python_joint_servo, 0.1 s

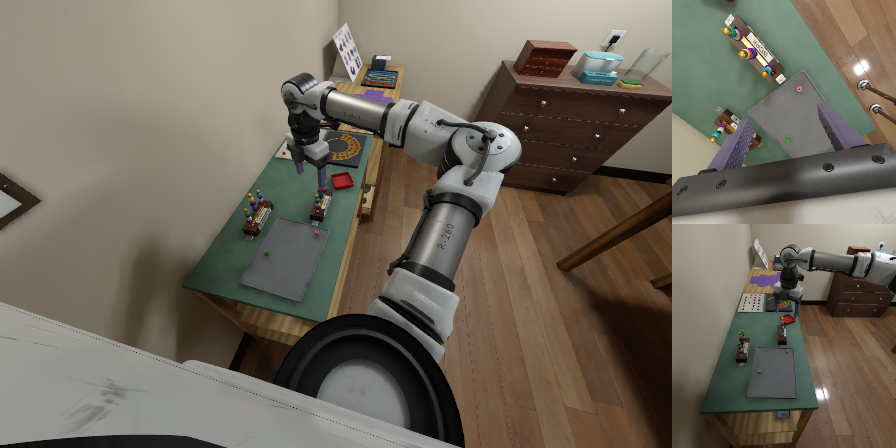R joints 24 105 -89 96 -75 89 99, 719 220 236, 1 0 -100, -46 -89 -1, 80. Torso joints 637. Base. Camera 243 19 662, 60 16 -79, 25 -97 0
arm.servo_j([0.427, 1.837, -1.552, 1.676, -1.314, 1.556, 1.725])
arm.gripper.move(0.080)
torso.move(0.637)
base.move(0.000, 0.000, 0.000)

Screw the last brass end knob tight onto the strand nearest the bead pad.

arm.servo_j([0.438, 1.859, -1.527, 1.696, -1.285, 1.574, 1.740])
